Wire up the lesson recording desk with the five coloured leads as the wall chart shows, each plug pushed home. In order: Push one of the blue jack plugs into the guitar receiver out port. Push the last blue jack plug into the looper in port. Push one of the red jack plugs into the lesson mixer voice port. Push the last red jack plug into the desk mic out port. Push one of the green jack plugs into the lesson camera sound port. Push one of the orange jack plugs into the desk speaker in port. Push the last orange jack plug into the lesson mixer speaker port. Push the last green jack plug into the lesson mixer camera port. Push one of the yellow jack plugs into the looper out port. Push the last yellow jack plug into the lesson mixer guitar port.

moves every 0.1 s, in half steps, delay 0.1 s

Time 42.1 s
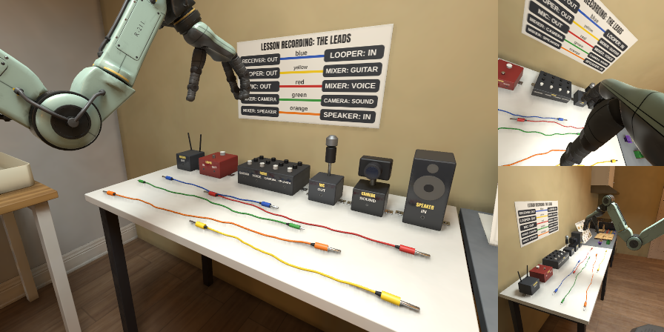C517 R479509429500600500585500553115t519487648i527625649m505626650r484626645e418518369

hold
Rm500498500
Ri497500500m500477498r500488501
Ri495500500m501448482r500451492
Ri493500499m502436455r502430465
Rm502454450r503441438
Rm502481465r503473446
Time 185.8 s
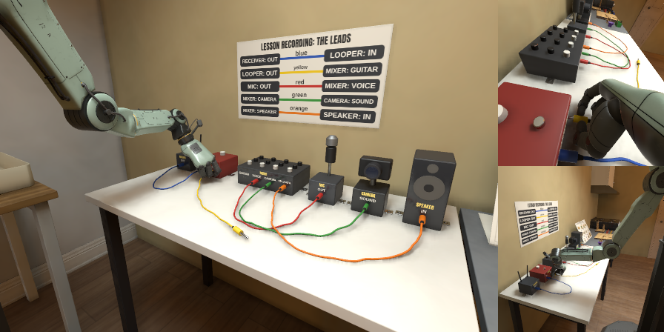C517 R459592506512592538568520429001t520540628i529566631m508554576r486552568e398519425

Rt501498500
Ri502501500
Rt500498500i501502500
R498500498t501496500i498508500m500499506r500498505
R492500490t501497500i495507500m500499507r500497507
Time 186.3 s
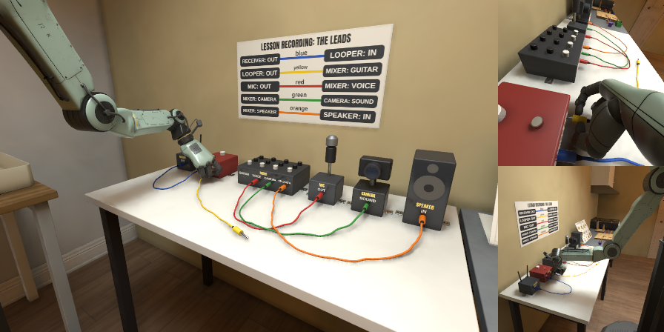C517 R459592506512592538568520429005t522537628i535568631m508554576r486552568e398519424

R487502483t501500500i493505500m500500507r500497508
R485502483t500503500i494502500m500500507r500499506
R488502486i495500500m500499506r500500504
Rt500503501i497500500r500500503
Ri498500500m500500502
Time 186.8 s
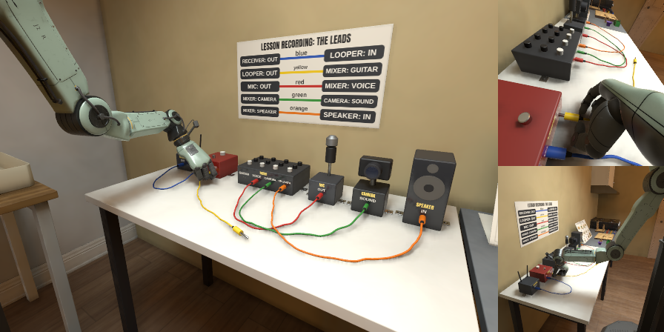C517 R456593502512592538568520429008t522537628i526574631m508552588r486549578e396522420

R500500500t500501500
Ri499500500m500500501
Rt500502500i500497500
R498500498t500504500i500495500
Rt500504500i500495500
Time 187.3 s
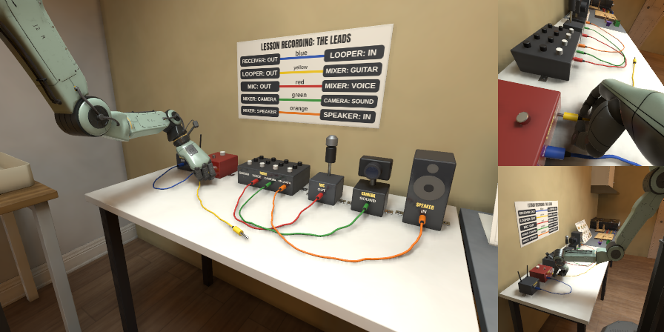C517 R456593502512592538568520429003t522540629i524572631m508552589r486549579e396522420

Rt500504500i501495500
Rt500503500i501495500
R500500502t500503500i501495500
R503500505t500500499i500495500
R506498511t501506496i501493496m500500499r500500499
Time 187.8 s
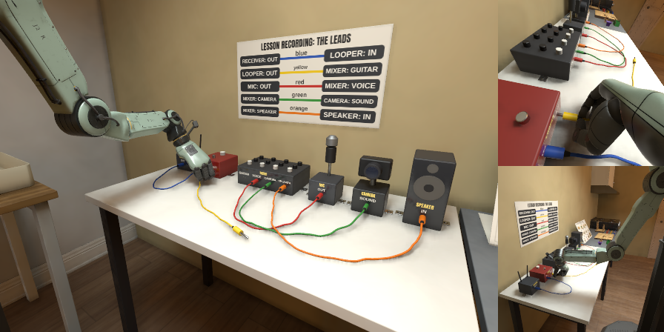C517 R456593502512592537568520429000t522544629i525566632m508552589r486549579e396522420

R511498518t502515492i502486491m500500496r500500496
R514498525t504521489i504481487
R518496527m500500496r500500496
R519494534t505518491m500500496r500500497
R519496534m500500496r500501497
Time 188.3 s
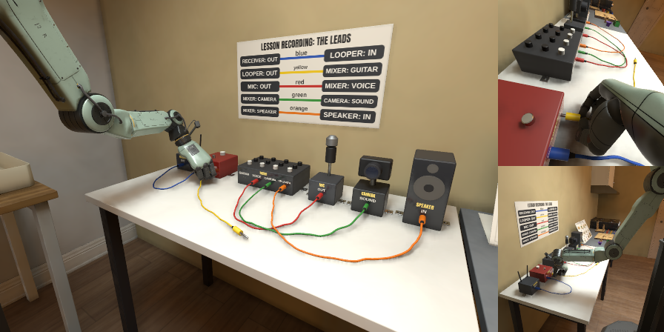C517 R457593503512592537567520428000t518547626i525565630m508552584r486549574e397520424

Rm500500496r500501497
hold
Rm500500496r500501497
hold
Rm500501497r500501497
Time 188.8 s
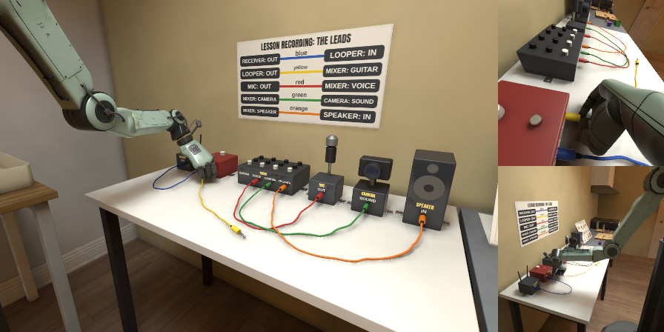C517 R458593506512592537567520429000t518547626i525565631m508553578r486550570e398519425

hold
R506496511t506515492i503483489
R500496502t505504498i501496495m500499505r500499504
R496498497t503488501i498512499m500501508r500499506
Rt502484503i497518500m500502509r500499506
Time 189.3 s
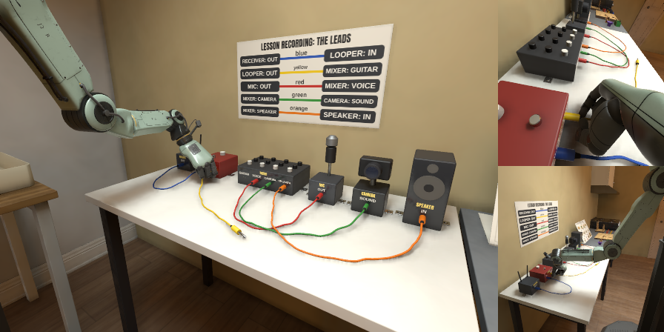C517 R458593505512592538567520429000t520545626i525567629m508553581r486550572e397520424

R498492498t503482504i497520501m500501505r500499507
R497480495t502488502i499510501m500500503r500499506
R496468485500502500500t501496499i500502500m500498504
R501458470500508500500t500500499
R509462449498516498500
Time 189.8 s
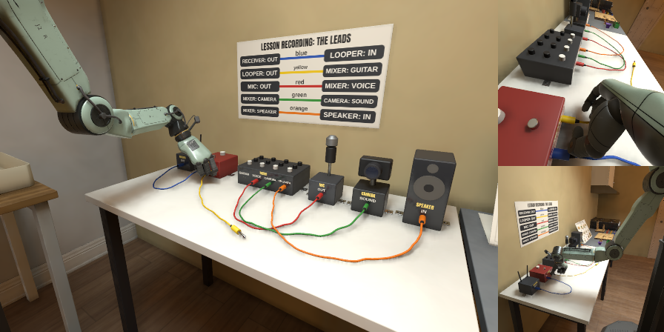C517 R458586502513592537566520427022t522528629i523584630m508553589r486549579e396522420

R520478428497526495500t500501500
R531492414497532495500
R534498410497534495500
R533498412495536495500
R533500412493536495500
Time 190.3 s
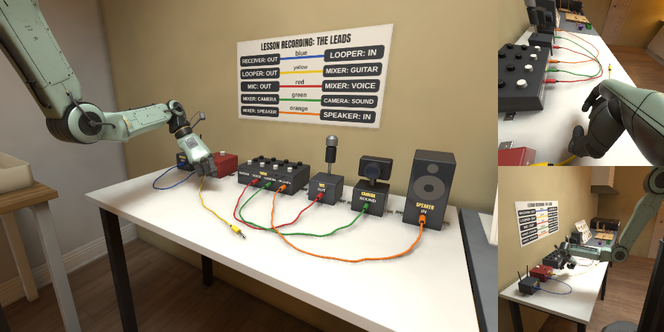C517 R466582479526592529543516411021t522528629i523584630m508552590r486549579e396525411

R533502412495534495500
R534502410494534497500
R536502411492536497500
R535506413492536497500
R533508414492534497500
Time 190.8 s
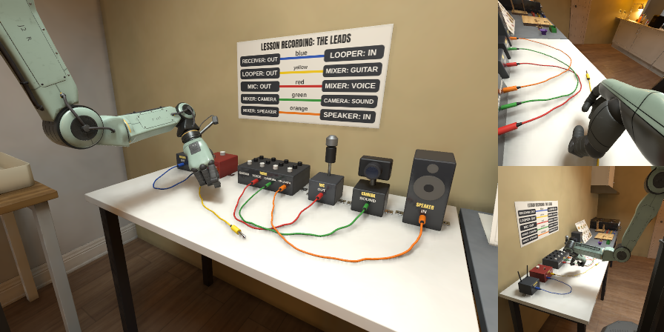C517 R476583454537592514512510401021t522529629i523584630m508552590r486549579e398526405

R533508414492534497500
R535510413492536497500
R535512413492534497500
R535512413492534499500
R535514415492534499500
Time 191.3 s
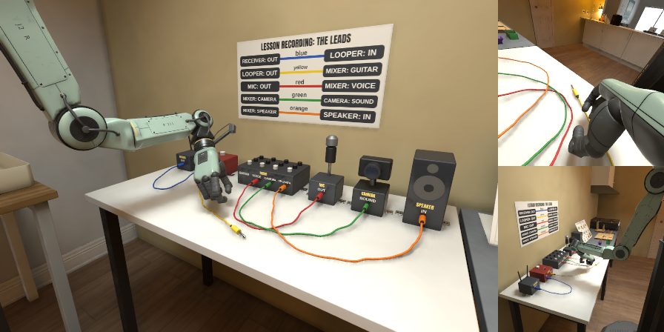C517 R485586428540591496479504402021t522529629i523584630m508552590r486549579e403526403

R534514421494532499500
R528512430494528499500
R522510445494522499500
R517506462496516499500
R510504477498510500500
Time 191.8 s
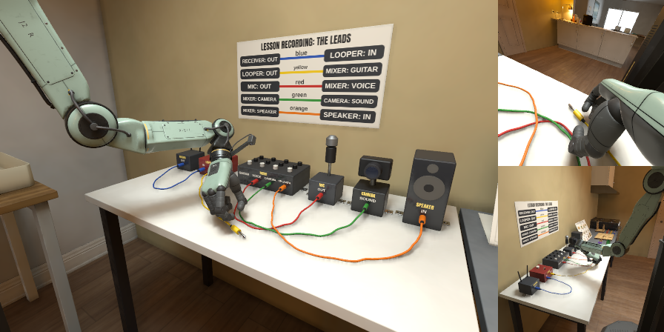C517 R493589410538591482457500410021t522529629i523584630m508552590r486549579e411524402

hold
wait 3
R500500500
hold
hold
R497506495500506500500t500503500i500497500
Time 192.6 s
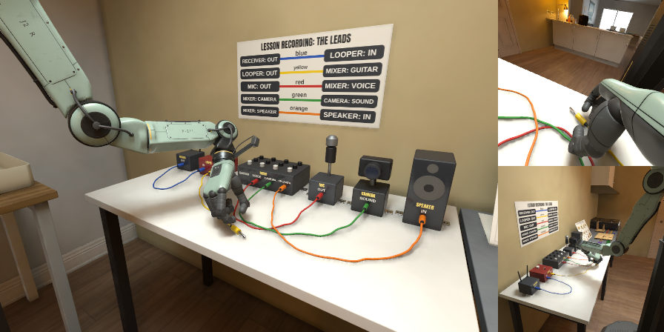C517 R493589409538591481455500411021t522529629i523584630m508552590r486549579e412523402

R493512491500512500500t500505500i500495500
R490522486500516500500
R489530484500518500500i501495500
R492532490500512502500i501495500
R496528497t500501500i501495500
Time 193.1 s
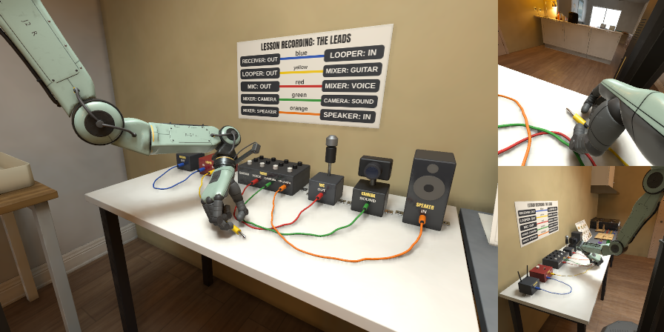C517 R491595406535591476444500417013t522534629i523578631m508552590r486549579e415522403

R498516500500502500500t500503500i500495500
Rt500504500i500495500
Ri500495500
Rt500504500i501495500
Rt499504500i500499500
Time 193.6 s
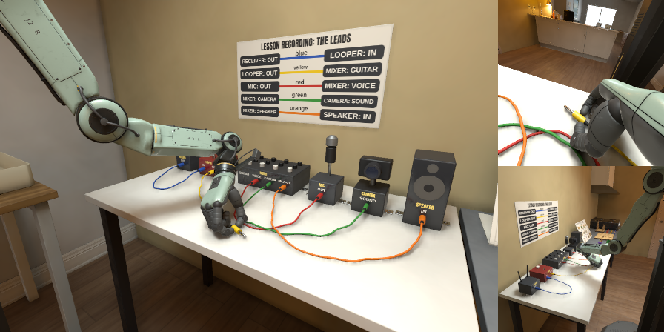C517 R491598406535591476443500418006t523537629i524570631m508552590r486549579e416522404

Rt500505498i501495497m500500498r500500499
Rt500510495i502489494m500499496r500500496
R498500498t501515493i503484492
R500486498t501513495i502487494m500500496r500500496
R500470500500498500500t501508497i501491496m500500496r500500497
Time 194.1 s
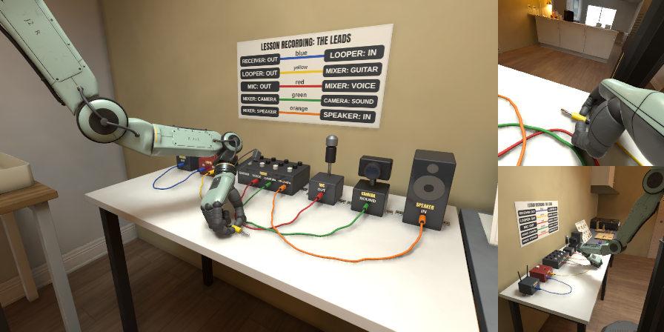C517 R490597406534591476443500418000t522540627i525567630m508552586r486549576e415522403

R499452508500494500500t501506498i501494497m500500496r500500497
R497442520500488500500i502493496m500500496r500501497
R496456536500478500500t502509496i502491495m500500496r500501497
R496478548502468500500t502511495i502490494m500500496r500501497
R495488554502464500500t503512495i502489494r500501497
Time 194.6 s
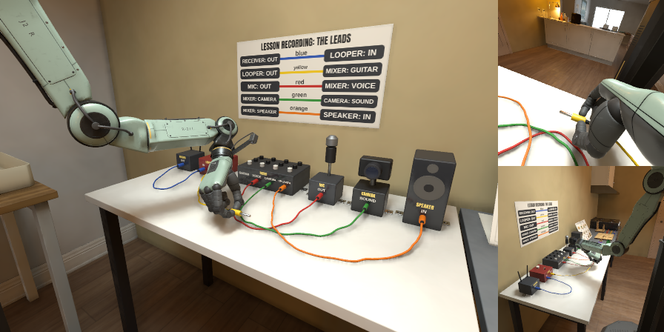C517 R490586412537591481455500411001t521540628i525567631m508552579r486550571e409524402

R492492556502464502500t502507497i501492496m500501497r500501497
R495492554502466500500t502506498i501494497r500501498
R495492554502466500500m500502499r500501499
R495496554502464502500m500501499
R495496554504464501500
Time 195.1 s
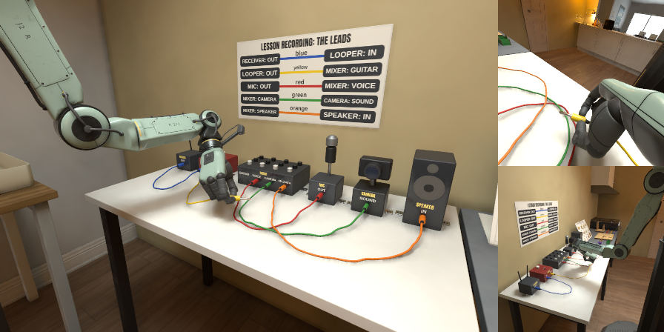C517 R488583428539592496487501401002t521540628i526567631m508554576r486551567e403526402

R495496554504464501500i500493496
R495498554502464502500t502507497
R497500554502466502500t502506498
R497500554502466500500t502507497
R497500554504464503500
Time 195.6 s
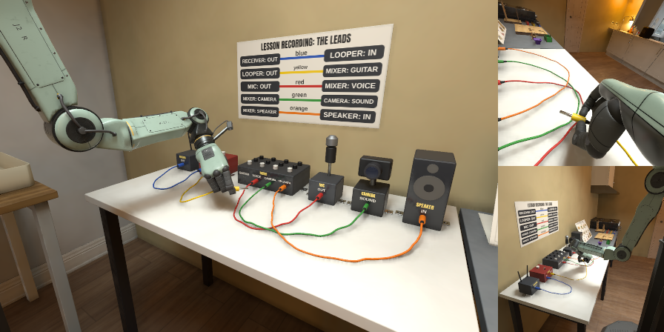C517 R487583444537592511521503402002t521539628i525567631m508554575r486552567e399527402

R495502552504464503500t502509496i502491495
R495504552502464502500t502510496i502490495
R497504554502464502500t502512495i502489493
R496506556502466502500t503510496i502490494
R497508554502466502500t503512495i503489493
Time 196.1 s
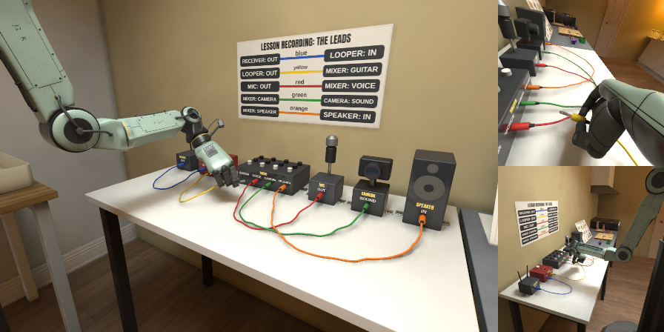C517 R486584459528593523553505415002t521540628i525567630m508554575r486552567e397527403

R497508554502464502500t503513494i503488493
R497510552502466502500t503515494i502486492
R500518547502472502500
R505524541502478500500t504515493i501485492
R507526530502488500500i503485492
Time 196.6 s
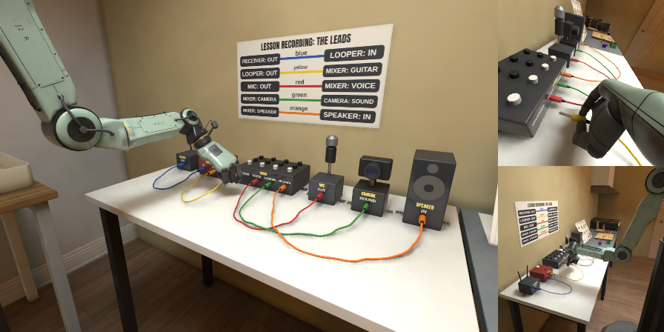C517 R485588474518594530576507435001t521540628i525567630m508554575r486552567e398526405

R505524517
R505514507
Rt503514494i502487492
Rt504512495i502488493
Rt503508497i499492496m500501500r500501499
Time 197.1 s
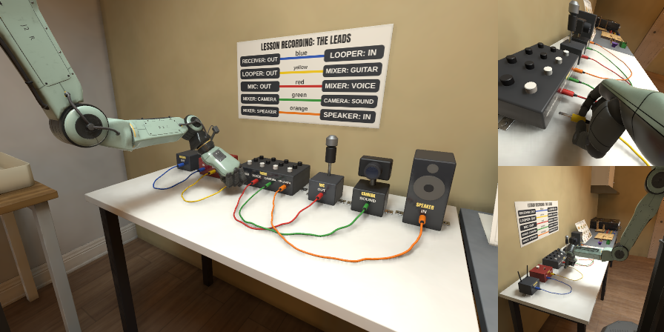C517 R486592478517593531578507437001t521540628i528566631m508554575r486552567e400525407

Rt503507497i497493496
hold
Ri501493496r500500501
hold
hold
hold
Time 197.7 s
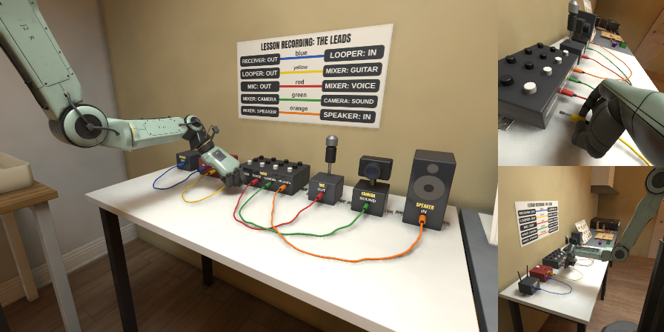C517 R486592477517593531578507437002t522539629i525566631m508555575r486552567e400525407

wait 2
R502498502500496500500
R505496505500492500500
R507496505500490498500
R507496507500490498500
R508498512500492500500
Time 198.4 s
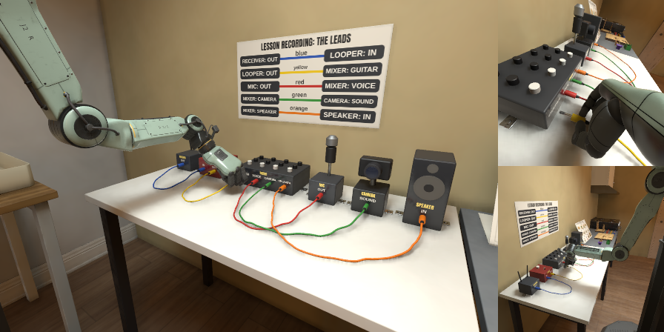C517 R487591479515593533582507443002t522539629i525566631m508555575r486552567e400525406

R510498514
R508500514504500499500
R506504511507500497500
R505504509505502495500
R505500509505504495500
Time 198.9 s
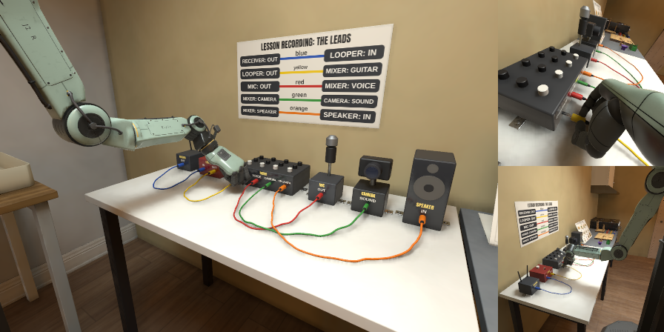C517 R490592482517592536582507444002t522539629i525566631m508555575r486552567e401525408

R507500509502504498500
R507500509500506500500
R506500511500506500500t502509496i502492495
R506500511500506500500t502511496i502490495
R505500507t502512495i502489494
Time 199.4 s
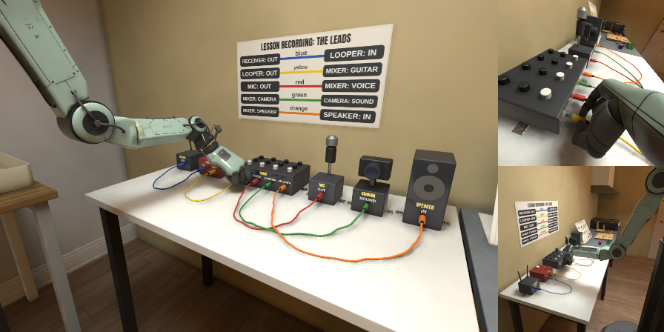C517 R491592484519591536579507440002t522540628i525566631m508555575r486552567e403523411

Rt502514494i502488493
Rt503515493i503486492
Rt503516492i503485491
hold
hold
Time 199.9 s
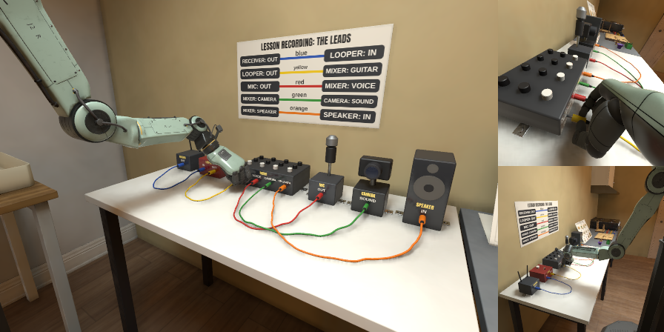C517 R491592484520591535579507439002t522540628i526567631m508555575r486552567e403523411

Rt502508497i501492496
R500500502t499500500i499500500
Rt500499500
Rt500499500i499501500
Rt500499500
R500500500t500499500i500501500
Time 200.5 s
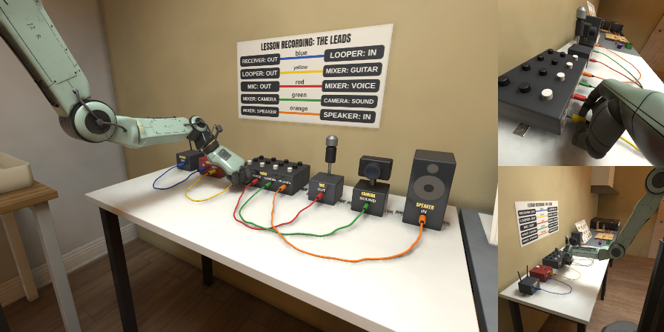C517 R491592484520591536579507439004t521538629i524568631m508555575r486552567e403523411

R495502493t500495500i499504499
R488504486i500505499
R485504483t500498500i500503500
R487504483t501502500i500503500m500499506r500498505
R492502490t501503500m500499507r500497508
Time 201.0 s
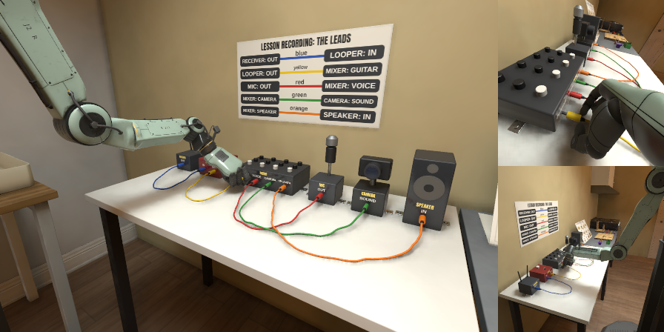C517 R488593481520591536579507439010t521535629i524573631m508554577r486552569e400525408

Rt501503500m500500507r500497508
Rt500503500m500500507r500499506
Rt500502500m500499506r500499504
R500500498i500498500m500499506r500500503
Rt500503500i500495500
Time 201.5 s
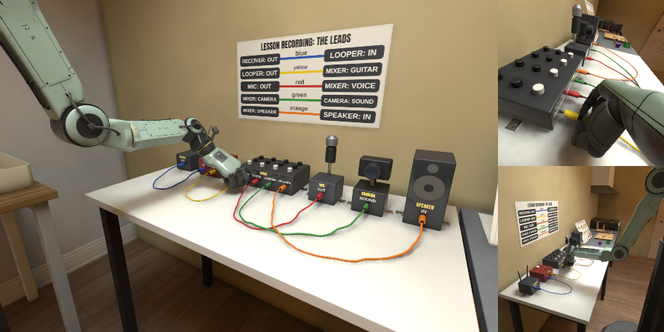C517 R488593481520591535579507439006t522538629i524574631m508553588r486548579e400525408

R498500498t500504500r500500501
R498500498i500495500
Rt500503500i500495500
Rt500503500i500495500
Rt500504500i501495500
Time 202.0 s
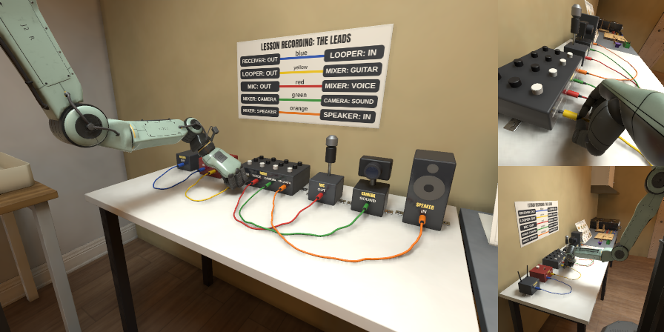C517 R488593480519591535579507439000t522543629i525566631m508553590r486549580e400525407

R502500502t500504500i500499500
R501500504t501504498i501495498m499500499
R505498509t502512494i502488493m500500496r500500497
R509498516t503518489i504481488r500500496
R514498523t503520488i504480487m500500496
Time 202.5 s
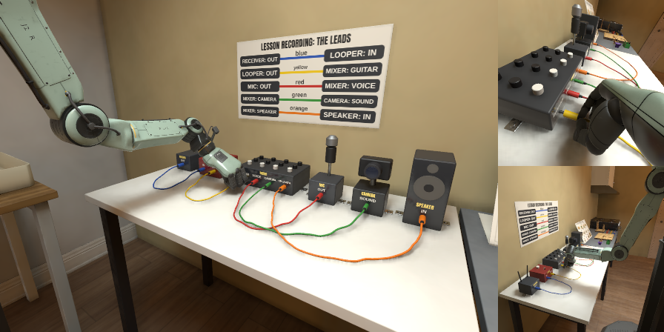C517 R488593481519592535579507439000t521546628i525565631m508553587r486549577e401525408

R518496527t504519489m500500496r500500497
R519494534m500500496r500500497
R520496536m500500496r500500497
R514498525m500500496r500501497
Rm500500496r500501497
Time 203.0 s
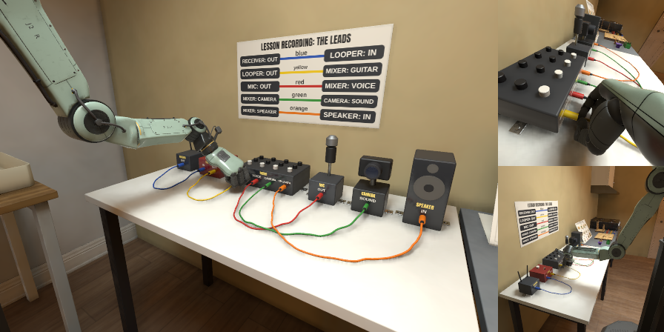C517 R490593483520592535579507439000t521546627i525564630m508553580r486549572e403523411

R512496522
Rm500501497r500501497
hold
hold
R503496509t504515492i503485491
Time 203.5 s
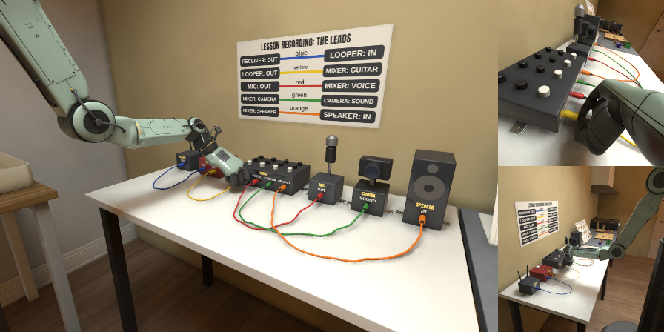C517 R490593483520592535579507439000t521546627i525564630m508554576r486550568e403523411

R494496497t502500498i500501497m500499505r500499504
R495498495t501483501i498517500m500498509r500500508
R495498495t501480500i497523500m500499507r500500508
R493484493t500479502i497521501m500500504r500499507
R493470491t500489501i498512500m500500506
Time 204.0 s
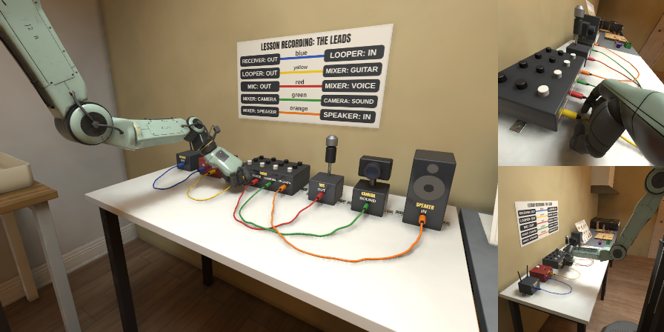C517 R489591482520591536579507439023t522527628i522586630m508552584r486550577e401525409

R491458482i500504500
R482448473t500499500i500501500
R473448459
R464452447
R462456441
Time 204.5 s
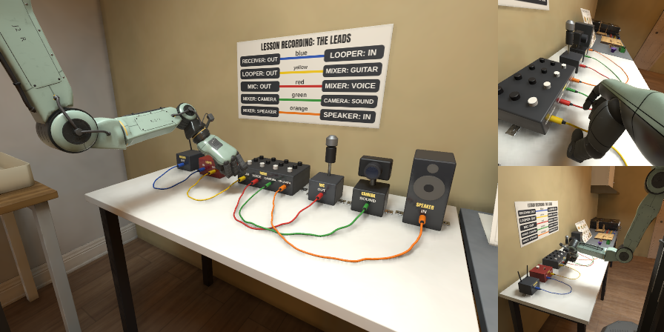C517 R483578473520591536579507439030t522522629i522590630m508552590r486549579e394528399

R462456441
R465460445
R468464452
R476474465
R484484477
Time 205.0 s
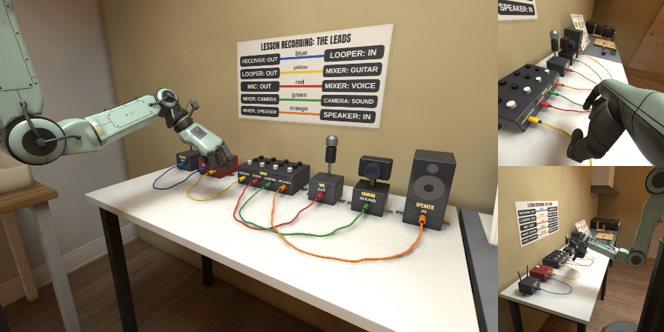C517 R473567459520591536579507439030t522522629i522590630m508552590r486549579e385530386

R492492488
hold
hold
hold
hold
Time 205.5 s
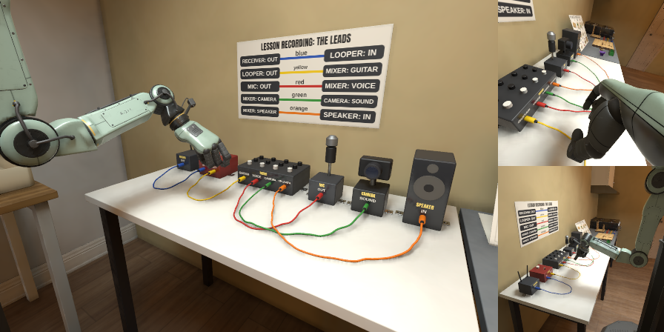C517 R472566458519591535579507439030t522522629i522590630m508552590r486549579e384530385

hold
hold
hold
hold
hold
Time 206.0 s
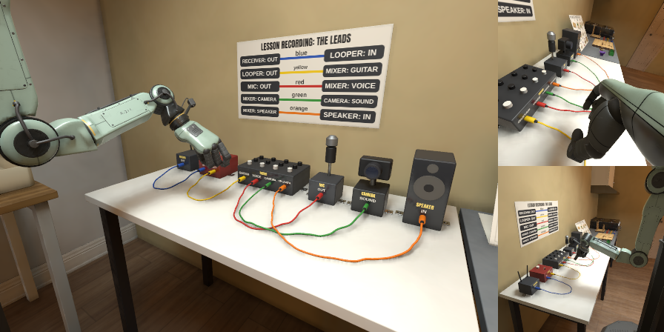C517 R472566458519591535579507439030t522522629i522590630m508552590r486549579e384530385

hold
hold
hold
hold
hold
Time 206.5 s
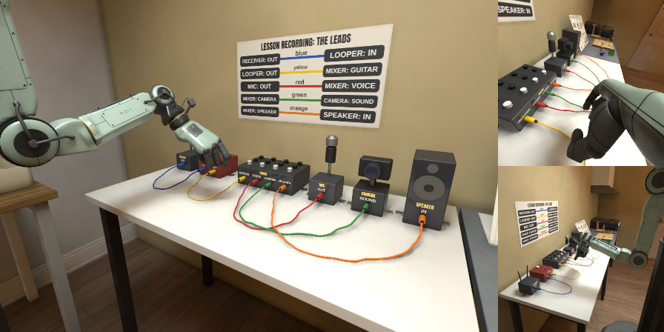C517 R472566458519591535579507439030t522522629i522590630m508552590r486549579e384530385

done
